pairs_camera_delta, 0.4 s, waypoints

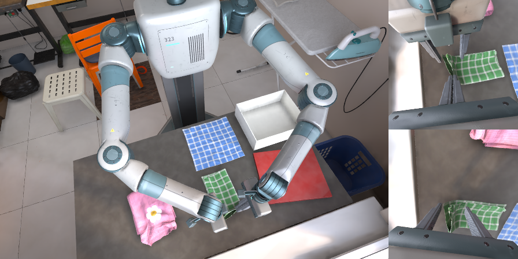R 107 357 953, 23 42 88, -30 -83 48, 72. L 183 319 936, -26 55 79, -29 -83 48, 2. Base. Camera 1048, -7 -53 -85

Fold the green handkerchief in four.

R: position x=+0 y=+1 z=+2 rotation rx=+0.1 ry=+0.0 rz=+0.0 grip=-20 | L: position x=+0 y=+0 z=+0 grip=-1 | base forward=+0 left=+0 turn_left=+0.0
